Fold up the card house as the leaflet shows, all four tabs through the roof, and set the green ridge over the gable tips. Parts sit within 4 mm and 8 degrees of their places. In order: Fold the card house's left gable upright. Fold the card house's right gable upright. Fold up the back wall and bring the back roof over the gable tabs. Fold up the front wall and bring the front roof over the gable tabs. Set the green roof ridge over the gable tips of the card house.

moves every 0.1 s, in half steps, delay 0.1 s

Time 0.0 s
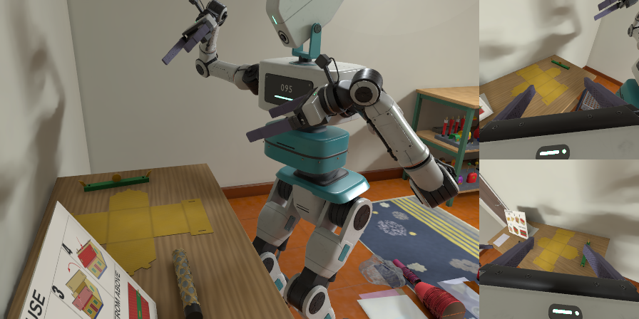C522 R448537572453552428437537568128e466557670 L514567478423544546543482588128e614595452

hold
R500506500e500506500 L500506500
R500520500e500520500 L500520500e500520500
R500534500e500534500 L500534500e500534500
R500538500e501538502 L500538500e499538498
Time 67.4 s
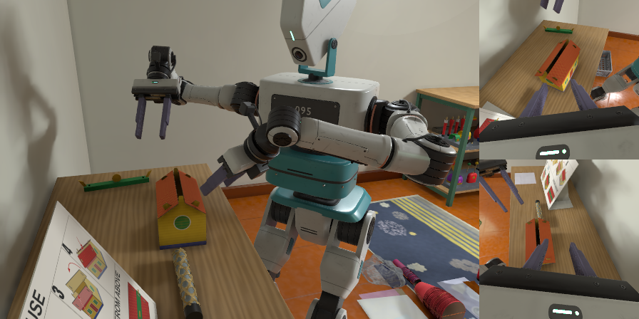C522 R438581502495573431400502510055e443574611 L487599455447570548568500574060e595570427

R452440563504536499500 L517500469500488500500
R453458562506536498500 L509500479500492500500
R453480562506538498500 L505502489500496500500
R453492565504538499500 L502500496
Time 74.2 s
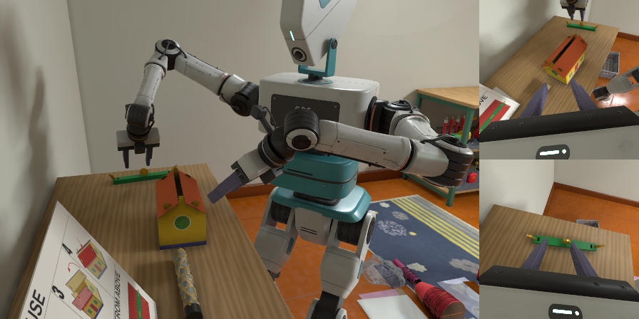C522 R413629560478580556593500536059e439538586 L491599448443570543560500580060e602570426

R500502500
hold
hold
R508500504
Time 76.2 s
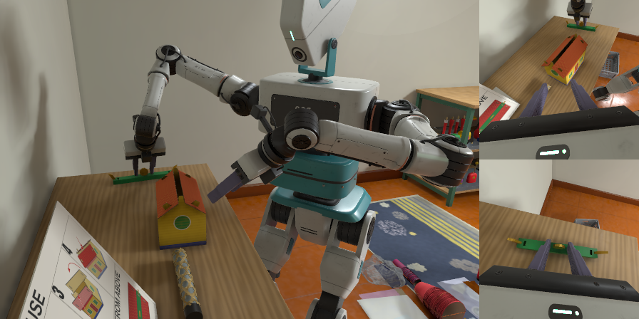C522 R415639569478580556593500536043e439543593 L491599448443570543560500580060e602570426

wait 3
R501500502
hold
R500500500
hold
hold
R500500500500500500481
hold
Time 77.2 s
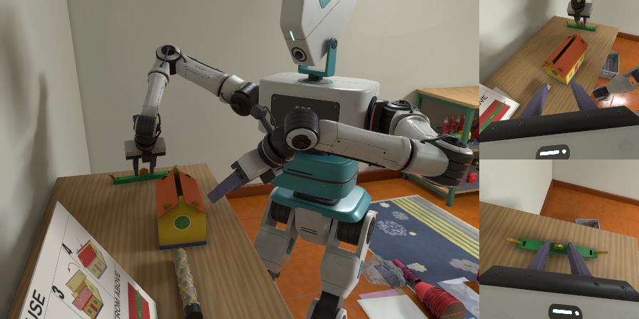C522 R415639569478580556593500536043e439542593 L491599448443570543560500580060e602570426

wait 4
R500500500500500500494
hold
hold
R500490500
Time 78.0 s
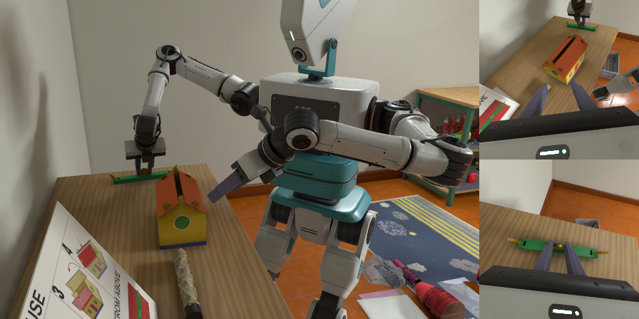C522 R415639569478580556593500536028e439542593 L491599448443570543560500580060e602570426

R500478497
R503458490500494500500
R507444483500484500500
R512440475500476500500
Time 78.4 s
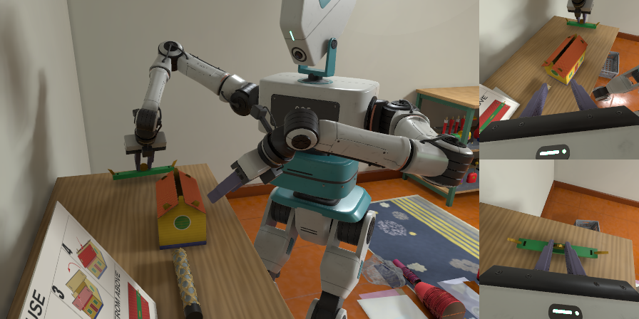C522 R416632567476580555592500540028e441539593 L491599448443570543560500580060e602570426

R514442468500470500500
R514440464500466500500
R515438462502466499500
R517436461502464499500
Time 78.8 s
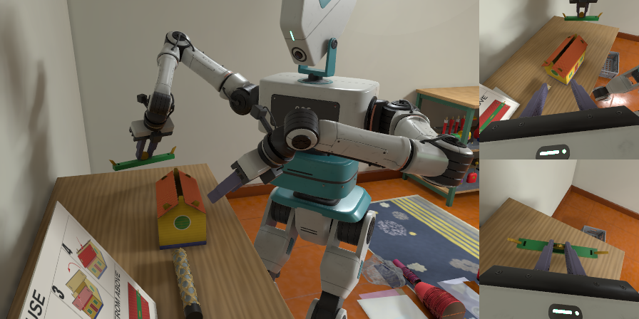C522 R419619560463580547579501561028e446531595 L491599448443570543560500580060e602570426

R516436460500464500500
R516436460500464500500
R517440459500464500500
R521448453500466500500
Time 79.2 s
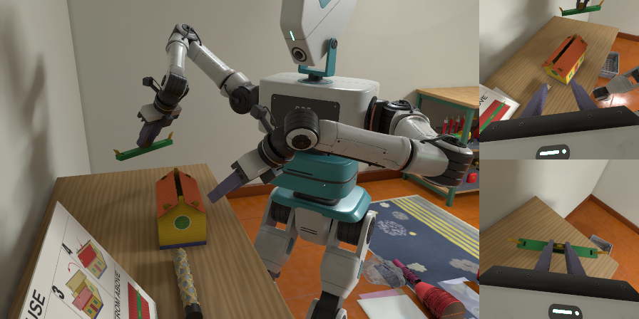C522 R423604551451580535559500581028e452526598 L491599448443570543560500580060e602570426

R525460446500468500500
R534478430500470500500
R544492413500470500500
R550498404500468500500e496468422
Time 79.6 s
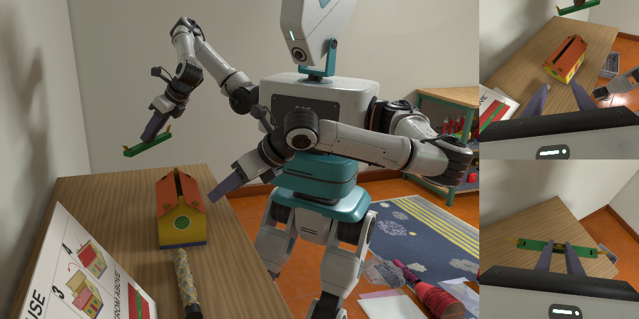C522 R429597537444579523538500593028e454520594 L491599448443570543560500580060e602570426

R553502402499468498500e482492422
R552502400498468497500e472510422
R552502400498468497500e472516419
R553502402499468498500e483510417
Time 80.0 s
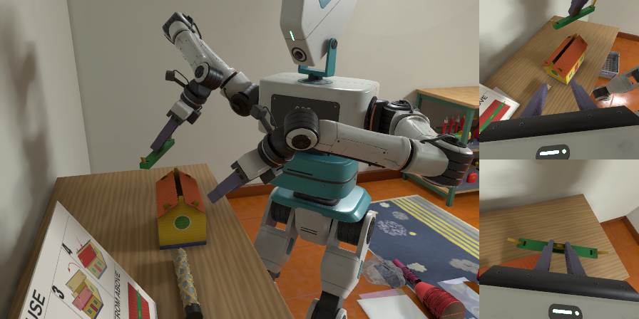C522 R442596513440580507511499599028e450517570 L491599448443570543560500580060e602570426

R553500402497468500500e487514416
R551500403497470500500e488522420
R546502409499472498500e492526425
R540506421499474498500e495524437
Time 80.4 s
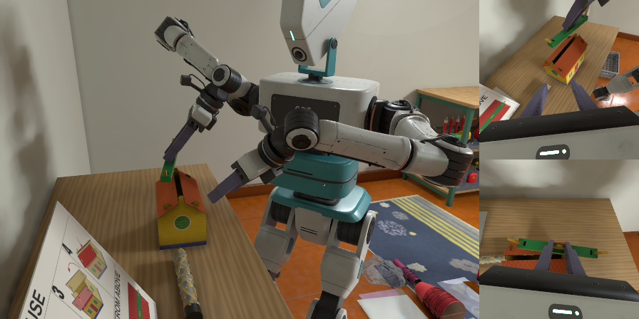C522 R453597494440580495491500600028e449519556 L491599448443570543560500580060e602570426

R534510437497480500500e495524447
R520514462497488500500e494520467
R507514485e492514486
R500508497
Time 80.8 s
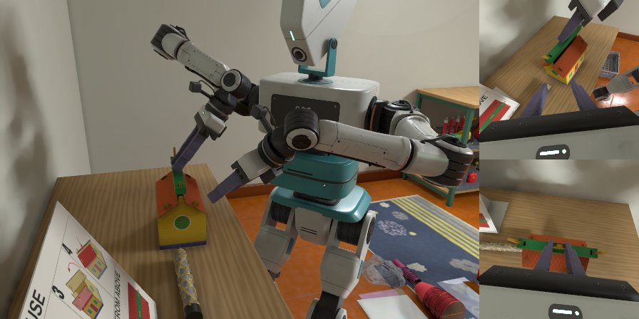C522 R459599483441580486478500598028e448525543 L491599448443570543560500580060e602570426

hold
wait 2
R498502501
hold
R500504500
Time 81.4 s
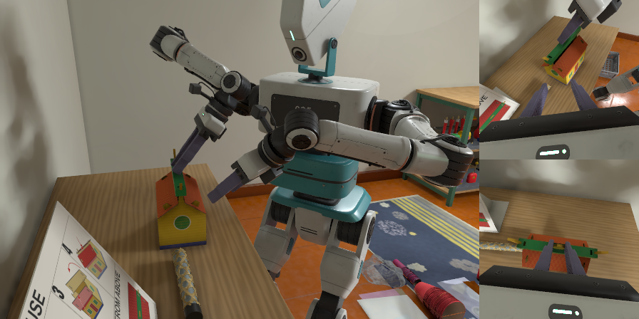C522 R459600483441580486478501598028e448525543 L491599448443570543560500580060e602570426

R500508500
R500510500
R500508500
R502508499e495510496
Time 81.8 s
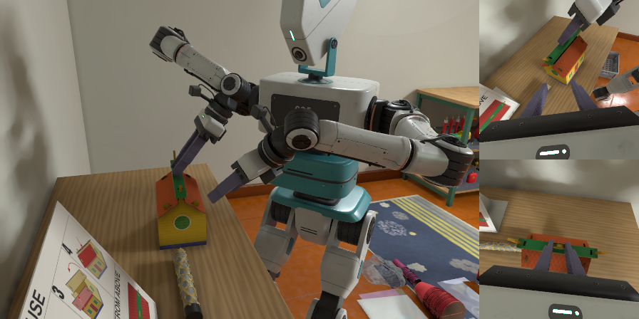C522 R459601483441580487478500598028e448525543 L491599448443570543560500580060e602570426

R502510499e494512495
R500510500
R500508500
R500508500
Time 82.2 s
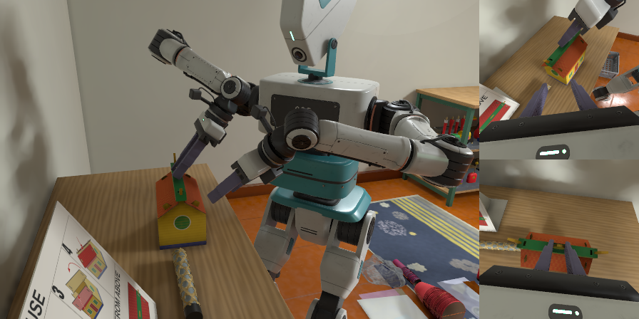C522 R459603483441580486478501598028e447527542 L491599448443570543560500580060e602570426

R500508500
R500506500
hold
hold
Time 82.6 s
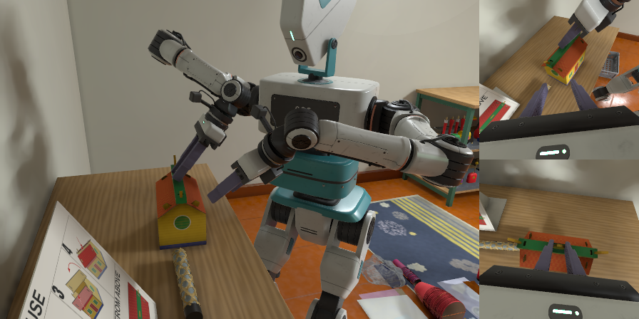C522 R459604483441580487478500598028e447527541 L491599448443570543560500580060e602570426

R500502500500498500525
hold
hold
hold
hold
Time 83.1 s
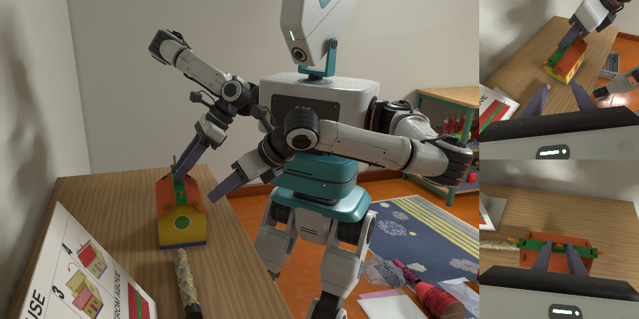C522 R459605483441580486477500597045e447527541 L491599448443570543560500580060e602570426

hold
hold
hold
R506492501e496506498
R515480504500500500515e495508496
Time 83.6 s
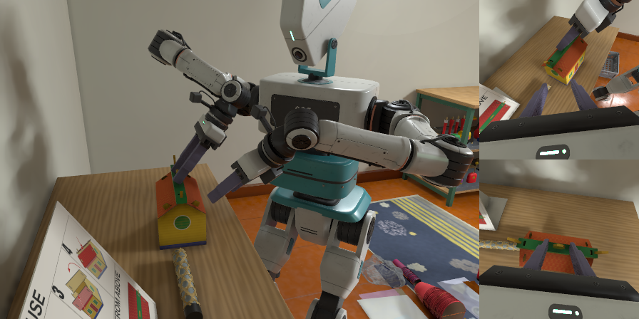C522 R459605483441580486477500597053e447528541 L491599448443570543560500580060e602570426

R526460506e496512491
R536444509500500500526e489532478
R534442510e481560462
R520460508e484550470
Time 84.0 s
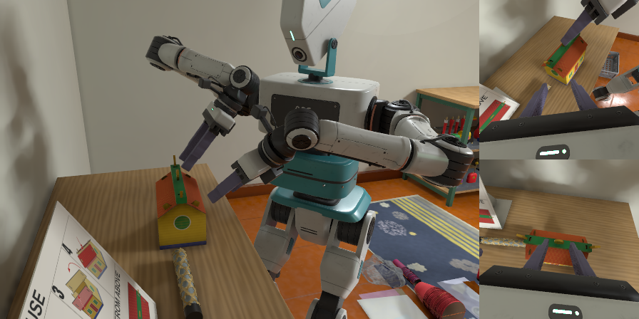C522 R465595484441580486477501597064e445531539 L491599448443570543560500580060e602570426

R505484504e495522486
R501496502
R500500500500500500500
hold
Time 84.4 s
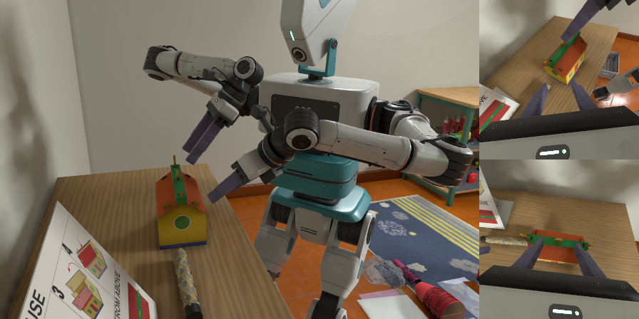C522 R467591485442580486477501597079e443538535 L491599448443570543560500580060e602570426

hold
hold
R500490500e499490498 L500490500e500484500
R500474500e499474498 L500474500e500468500
R501460502e500460500 L500458500e500456500
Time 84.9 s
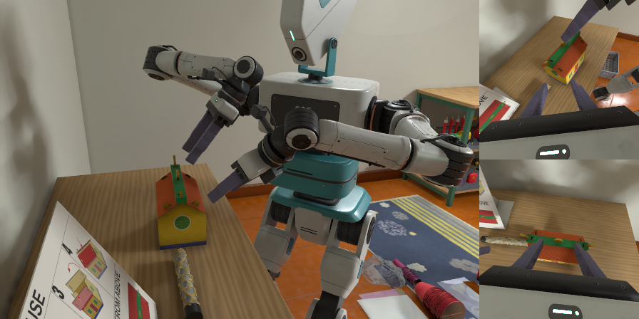C522 R467590485442580486477501597079e443537535 L491598448443570543560500580060e602568426

R501452502e501454502 L500452500e500454500
R500450500e501452502 L500452500e500454500
R499458498e500456500 L500458500e500458500
R500472500e499466498 L500470500e500466500
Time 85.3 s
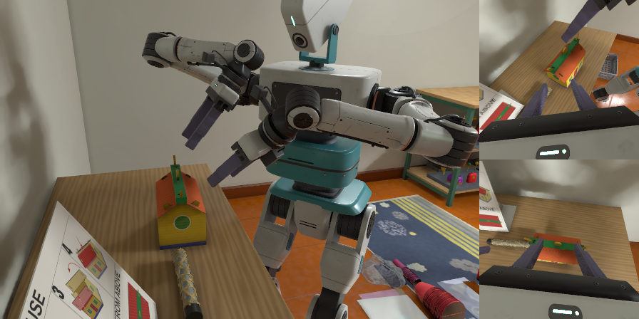C522 R467580485442580486477501597079e443527535 L491588448443570543560500580060e602558426

R500488500 L500488500
hold
hold
hold
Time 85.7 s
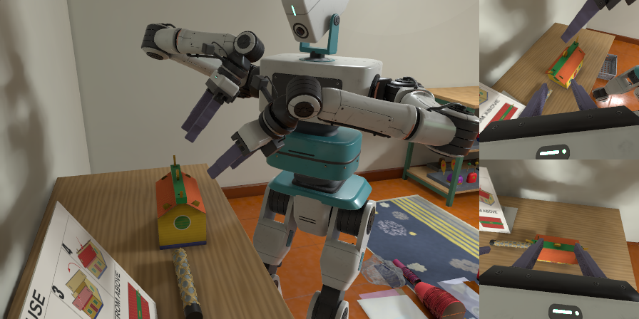C522 R467576485442580486477501597079e443523535 L491585448443570543560500580060e602554426

hold
hold
hold
hold
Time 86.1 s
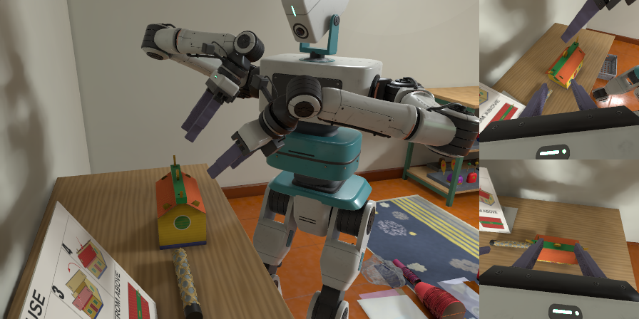C522 R467576485442580486477501597079e443523535 L491584448443570543560500580060e602554426

hold
hold
hold
hold
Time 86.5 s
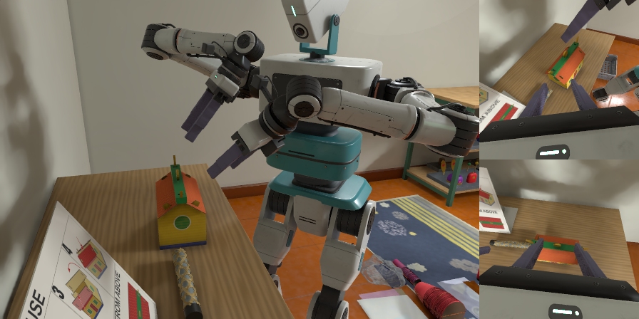C522 R467576485442580486477501597079e443523535 L491584448443570543560500580060e602554426

hold
hold
hold
hold
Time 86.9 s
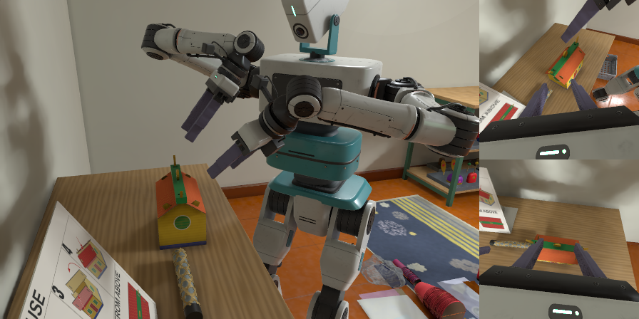C522 R467576485442580486477501597079e443523535 L491584448443570543560500580060e602554426

done
